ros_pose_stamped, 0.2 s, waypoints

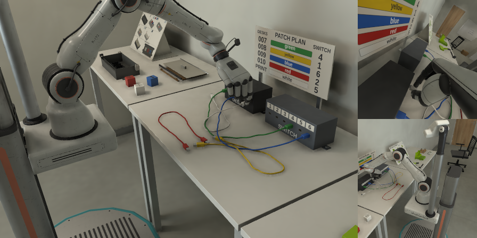R 738 -95 64, 17 -2 -99, 2 -100 2, 0, tips 22 52 176, 24 81 178, 9 64 89, -14 61 79, -31 59 72. Base. Camera -31 -1128 663, 36 81 -47, 89 -44 -7
pose: {position: {x: 0.7383, y: -0.0955, z: 0.0637}, orientation: {x: 0.996, y: 0.011, z: 0.083, w: 0.009}}
gripper: {position: 0.0000}
thumb: {thumb_x: 0.0216, thumb_y: 0.0516, thumb_z: 0.1758}
index: {index_x: 0.0243, index_y: 0.0813, index_z: 0.1780}
middle: {middle_x: 0.0095, middle_y: 0.0637, middle_z: 0.0891}
ring: {ring_x: -0.0143, ring_y: 0.0611, ring_z: 0.0790}
little: {little_x: -0.0312, little_y: 0.0595, little_z: 0.0718}
base: {forward: 0.0000, left: 0.0000, turn_left: 0.000}

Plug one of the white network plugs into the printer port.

pose: {position: {x: 0.7437, y: -0.0932, z: 0.0626}, orientation: {x: 0.996, y: -0.016, z: 0.083, w: 0.011}}
thumb: {thumb_x: 0.0259, thumb_y: 0.0779, thumb_z: 0.1658}
index: {index_x: 0.0279, index_y: 0.0533, index_z: 0.1657}
middle: {middle_x: 0.0093, middle_y: 0.0641, middle_z: 0.0885}
ring: {ring_x: -0.0145, ring_y: 0.0606, ring_z: 0.0793}
little: {little_x: -0.0304, little_y: 0.0591, little_z: 0.0723}
